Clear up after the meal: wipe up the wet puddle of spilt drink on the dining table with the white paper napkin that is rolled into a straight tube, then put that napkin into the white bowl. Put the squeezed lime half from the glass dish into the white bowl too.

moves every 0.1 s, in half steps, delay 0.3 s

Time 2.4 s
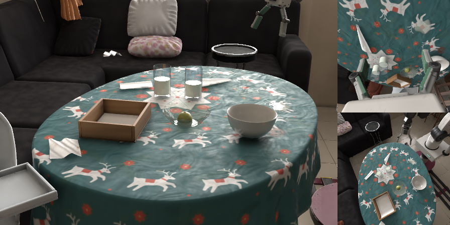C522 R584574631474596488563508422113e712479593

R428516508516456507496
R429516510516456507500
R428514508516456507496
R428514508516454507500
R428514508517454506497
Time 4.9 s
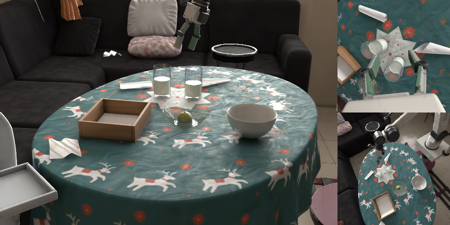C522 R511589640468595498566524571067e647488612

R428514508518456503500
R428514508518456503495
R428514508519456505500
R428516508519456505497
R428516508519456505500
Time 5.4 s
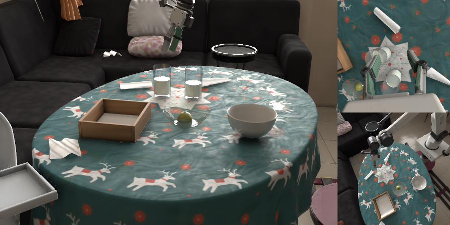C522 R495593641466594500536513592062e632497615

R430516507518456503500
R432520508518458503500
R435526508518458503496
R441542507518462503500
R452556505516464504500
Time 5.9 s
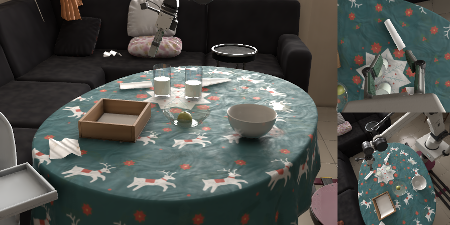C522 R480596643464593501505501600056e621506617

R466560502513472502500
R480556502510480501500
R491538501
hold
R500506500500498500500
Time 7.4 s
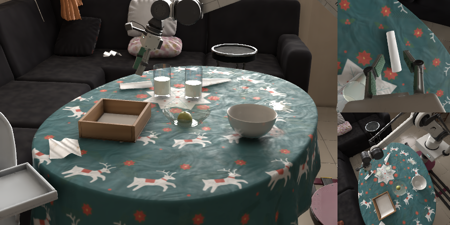C522 R468616645462592502476488596044e609519619

hold
hold
R500500500500500500460
R500500500500500500460
R500500500500500500460
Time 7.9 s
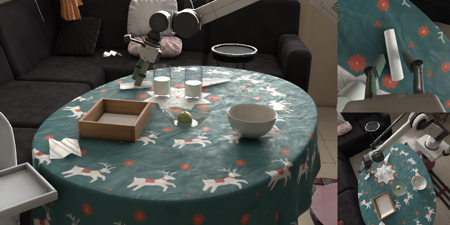C522 R466625645462592503477488597044e606523619

R502500499500500500468
hold
hold
hold
hold
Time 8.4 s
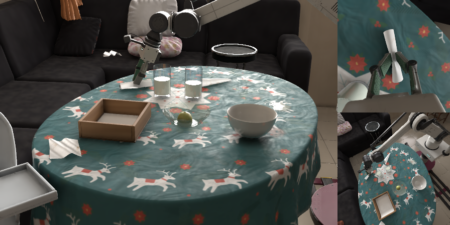C522 R467625645462592503477488597003e606523619

hold
hold
hold
R501476502
R505452501
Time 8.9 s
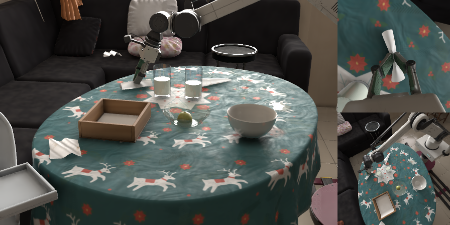C522 R467625645462592502477488597003e606523619

R525422503
R550410505498502501500
R582414509497504499500
R607428511497504499500
R623446511497504499500
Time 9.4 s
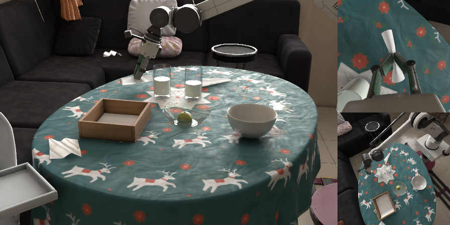C522 R469617645462593503477488597003e611517619

R630458511497504499500
R633464512496504498500
R633468512496504498500
R634468511497504495500
R635472508498504497500
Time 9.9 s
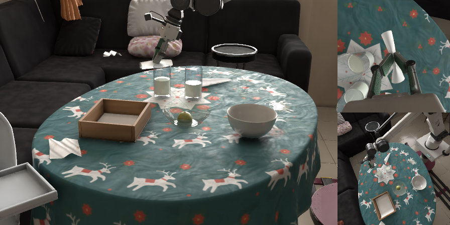C522 R489604647461592502479489597003e627501618

R634476499498504497500
R635482492496506498500
R635488485
R635494476496506498500
R634500467496504498500
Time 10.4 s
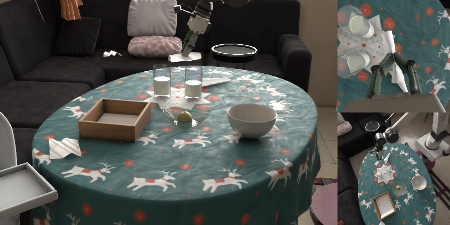C522 R519597649463593501482492598003e653486614

R630508457496504498500
R628514449495504496500
R624520442
R618526437497506495500
R614532430
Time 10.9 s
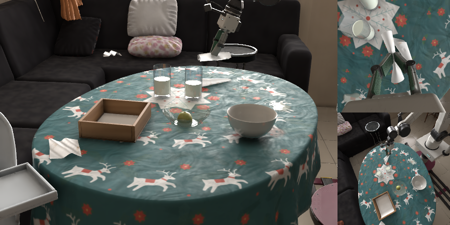C522 R547597643463593500486494599003e675479607

R608536424496506498500
R607538422496504498500
R606540420496504498500
R603542420496504498500
R598546423496504498500
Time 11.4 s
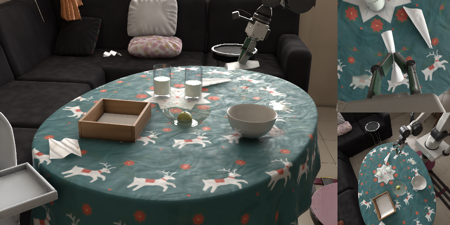C522 R571603629465594500490496599003e694477601

R592550429496504498500
R580556438
R565564449496502498500
R546568463496502498500
R529570478
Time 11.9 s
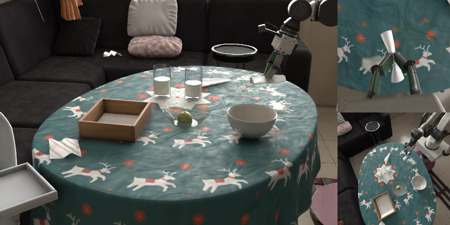C522 R590611614466594499492498600003e706478599

R516562488
R507554496
R502534499
R500518500
hold
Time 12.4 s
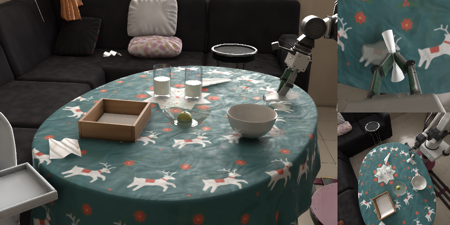C522 R600626607466594498494500600003e694477601

hold
R500502500
hold
hold
R499502487500502500500
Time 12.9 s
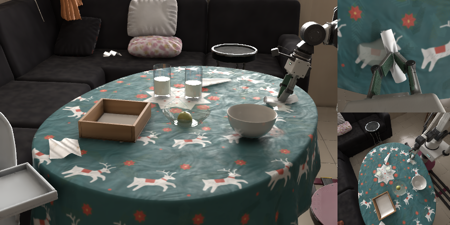C522 R600629607467594498493500600003e690477601

R500502472
R499502456
R500502449
R499502447
R499502444
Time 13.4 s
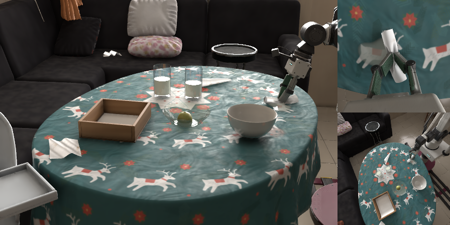C522 R600629605467594498494500600003e690477601

R499502444
R498502443497500499500
R498502445
R496502446
R496502458
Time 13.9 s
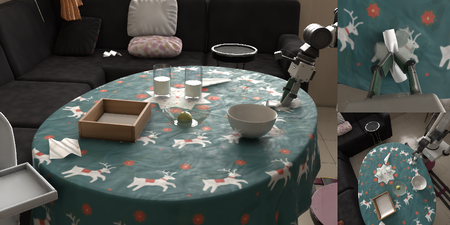C522 R600629594467594499494499600003e690477600

R492502475
R490502503
R490502527
R492502545
R492502553
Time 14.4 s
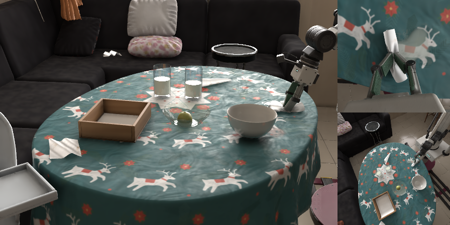C522 R599629585467594498495500600003e688477600

R492502556
R492502556
R492502556
R493502555
R492502553
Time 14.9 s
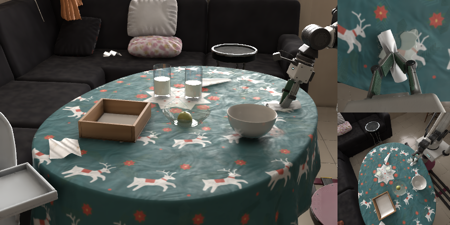C522 R598629593467594497494501600003e688477600

R492502545
R491502520
R492502491
R494502466
R495502452
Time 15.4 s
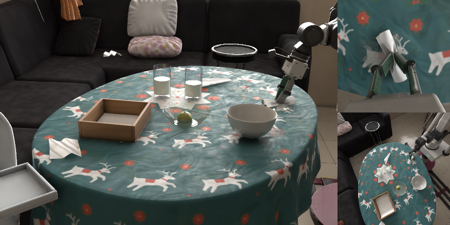C522 R596629604467594497494501600003e687477601

R498502445
R499502444
R499502444
R497502444
R497502444
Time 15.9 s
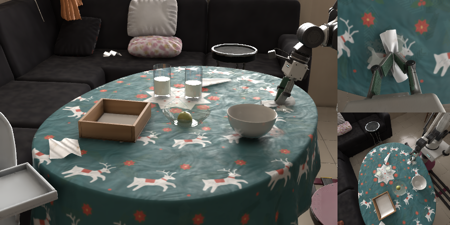C522 R595629597467594499495499600003e686477600

R497502448
R495502468
R491502493
R491502520
R490502538
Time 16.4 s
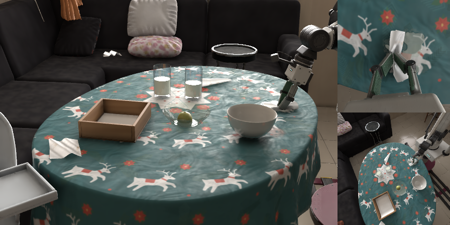C522 R595629587467594499495500600003e685477599

R492502549
R493502555
R492502556
R492502556
R492502556
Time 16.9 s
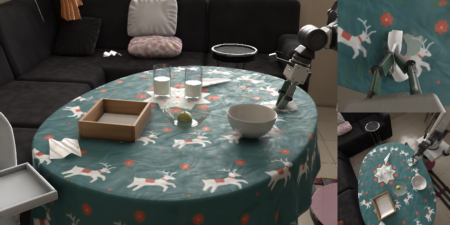C522 R594629591467594497494501600003e684477600

R492502553
R491502540
R492502521
R492502495
R494502471
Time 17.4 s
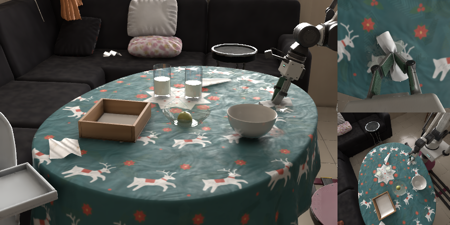C522 R592629602467594497494501600003e683478601

R496502454
R498502445
R499502444
R499502444
R499502444
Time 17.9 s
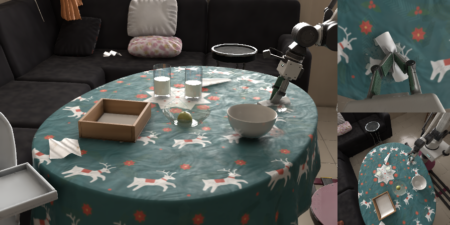C522 R591629599467594499495500600003e683478600

R498502445
R496502451
R494502462
R491502489
R490502518
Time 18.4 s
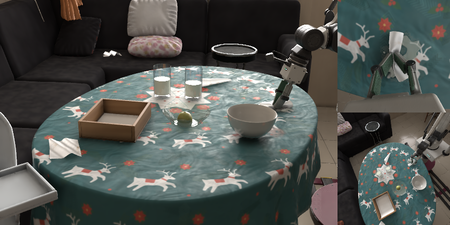C522 R591629588467594499495499600003e682478599

R490500541
R491502552
R493502555
R494500552
R495500538
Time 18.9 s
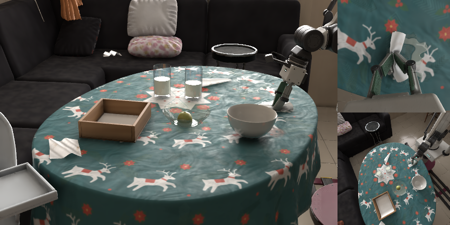C522 R590629589467594498494501600003e681478599

hold
hold
hold
hold
R499500517
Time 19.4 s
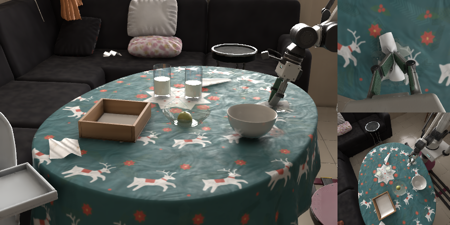C522 R589629597467594498494501600003e681478600

R498500536
R496500549
R497500546503500501500
R500500516
R503500486
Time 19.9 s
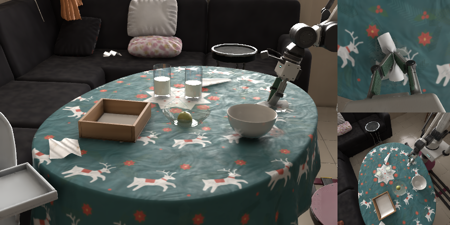C522 R589629600467594498494500600003e680478601

R506500459500500500500
R507500449
R508500447
R508500447
R508500447
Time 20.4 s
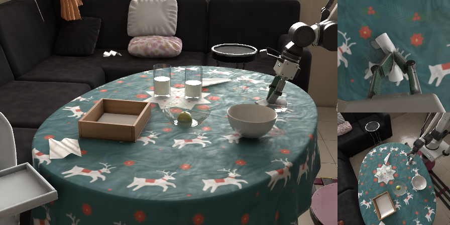C522 R589629602467594499494499600003e681478601

R508502447
R509502448
R510500454
R512500477
R509500504
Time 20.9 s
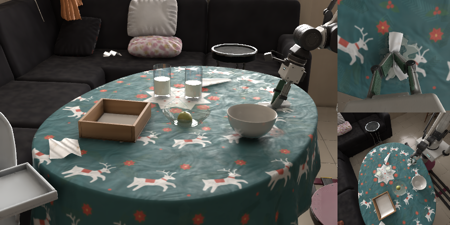C522 R590629591467594499494499600003e682478599

R507500531
R503500545
R503500552
R501500553
R502500555
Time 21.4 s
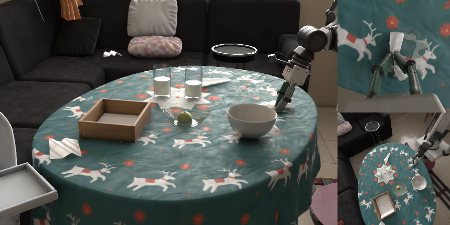C522 R592629587467594498494500600003e683478599

R501500553
R502500555
R502500550
R504500535
R505500513
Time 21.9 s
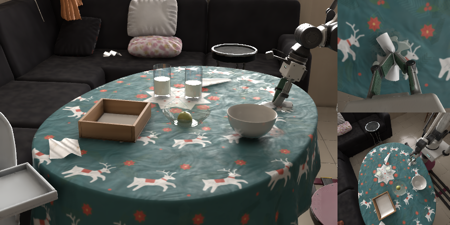C522 R593629598467594498494500600003e684477601

R508500486
R507500465
R509500453
R509500448
R508500447
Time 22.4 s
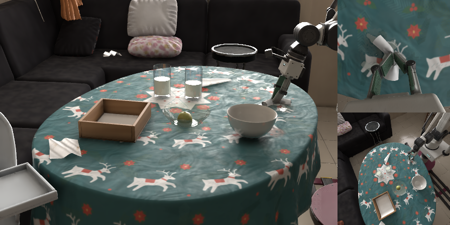C522 R594629603467594498494500600003e685477601

R508500447
R508500447
R507500449
R508502455
R509502469
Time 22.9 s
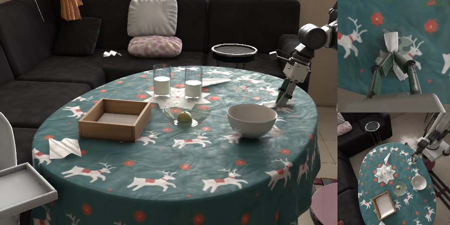C522 R596629592467594499494499600003e686477600

R510500497
R508500525
R505500544
R503500552
R502500555
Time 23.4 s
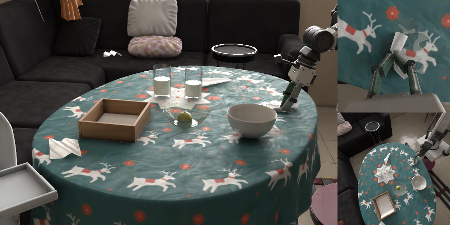C522 R597629585467594499494500600003e687477599

R501500556
R501500556
R501500553
R503500552
R503500547
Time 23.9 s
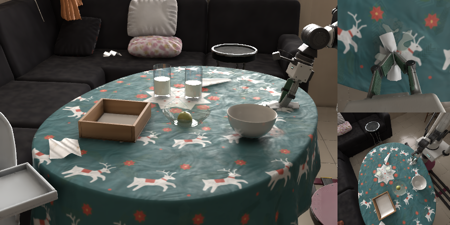C522 R598629597467594498494500600003e688477601

R504500526
R504500500
R507500473
R507500456
R504500449
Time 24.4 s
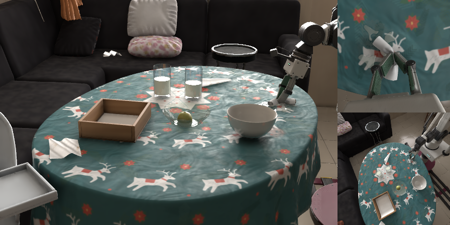C522 R598629606467594498494500600003e689477601

R503500447
R503500447
R505500446
R505500446
R503500447
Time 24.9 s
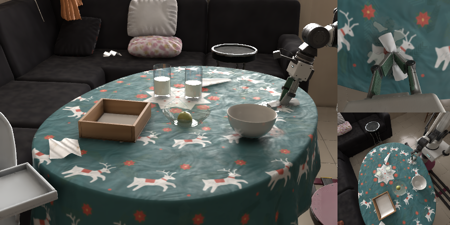C522 R599629598467594499494499600003e690477601

R503500447
R503500447
R503502450
R503502454
R502500468
